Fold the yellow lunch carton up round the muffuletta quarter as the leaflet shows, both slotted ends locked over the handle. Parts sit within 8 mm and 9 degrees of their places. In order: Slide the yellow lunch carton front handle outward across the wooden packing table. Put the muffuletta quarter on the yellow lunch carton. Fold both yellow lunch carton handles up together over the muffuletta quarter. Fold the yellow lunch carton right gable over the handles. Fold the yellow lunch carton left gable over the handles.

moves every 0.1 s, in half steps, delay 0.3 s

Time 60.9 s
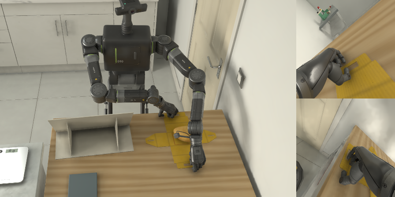C544 R544871598500600500599500515028t516517606i516577607m506543575r490540566l479539560e443823594 L574871506500600498485502599008t518469606i518436607m506457574r490460566l479461559e580802606

Lt500496500i500504500
Rt500502500i500495500 Li500505500
Rt500497500 Lt500501500
Ri500495501 Lt500503500i500505500
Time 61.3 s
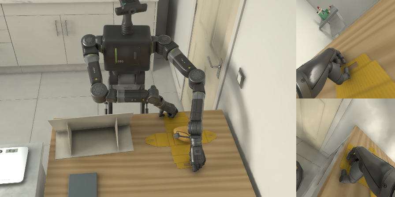C544 R545871598500600500599500515022t517521606i517573607m506543575r490540566l479539560e443823594 L574871506500600498485502599003t517466606i518440607m506457574r490460566l479461559e580802606

Rt500499500i500499500m500500499 Li500504500
R496500500t500504499i500497499m500500498r500500498l500500498 Li500504500
Rt500508498i501494498m500500497r500500497l501500497 Lt500498499i500501499
Rt500508498i501493498m500500497r500500497 Lt501494498i501503497m500500498r500500498l500500498
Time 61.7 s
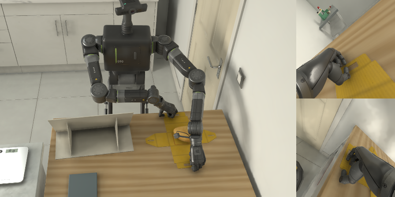C544 R545871598500600500599500515022t516520606i517569607m506543575r490540566l479539560e443823594 L574871506500600498485502599001t517467606i519444607m506457574r490460566l479461559e580802606

Ri501491498m500500497r500500497l501501497 Lt501492497i501506496m500500497r500500497l500500497
Rm500500497r500500497 Lm500500497
R497498501502500501500m500500497r500500497l500500498 L499496502496500498500t501493497i502508496m500500497r500500497l500500497
R498492499504500500500m500500497r500500497l500500498 L498492504492500498500m500500497r500500497
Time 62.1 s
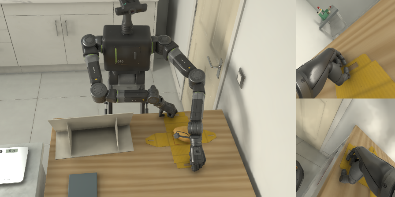C544 R544871598500600500599500515020t517521607i517569607m506543572r490540564l479539557e443823594 L574871506500600498485502599001t517467606i519445607m506457574r490460566l479461559e580802606

R498484499504500500500 L500486504481500497500m500500497l501499498
R498478499506500501500m500500497r500501497l500501498 L499478506471500496500m500500497r499500497l501499498
R498474499508500502500e506480494 L497472510463500494500
R498474499509500500500t501508497i502491496m500500497l500501498e506474492 L494470511462500496500m500500497r500499497l500500498
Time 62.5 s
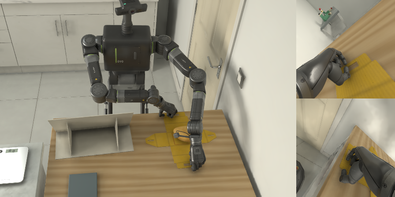C544 R544870598499600502599500515020t517521607i517569608m506544567r490540560l479540554e443823594 L574871506501600494485506599000t518465606i520444608m507457569r491460561l479461555e581802607

R499474497509500500500m500501498r500501499e506472492 L493470512462500496500
R498476495508500502500e506476494 L493470512462500496500m500500497r500499498l500499498
R499474493508500502500e509480496 L495468513461500493500
R499472493511502501500t499507497m500501499r499501499l500501499e509480496 L496464516461500493500
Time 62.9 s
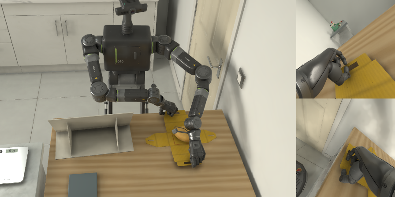C544 R544866598499600507599500515020t517522607i517569608m506544564r490541557l478541552e443820592 L574866506505595470486530594000t518465606i520444608m507456565r490459558l479460553e589801614

R501468489512502502500e512472495 L495458518460500495500m500498499r499499499l500499499
R500466487514500503500e512470495 L495458522460500495500
R501464485512500502500e515472497 L496458525461500493500
R501466485513500500500e514478499 L495460527461500493500
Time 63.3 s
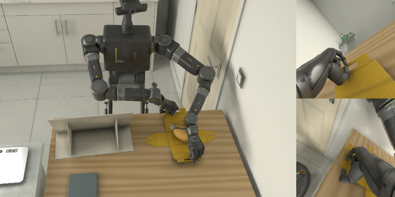C544 R544862597498599513599500515021t518521607i518569608m506545563r490542557l478541551e444815591 L574860507508586450487551585000t518465606i520444609m507456563r490459557l479459551e596808623

R500474487511500501500 L495468522467500494500
R498486495 L497482514481500497500
R497500501498500499500 L500500500500500500500
R497512510494500499500 L499516488517500502500
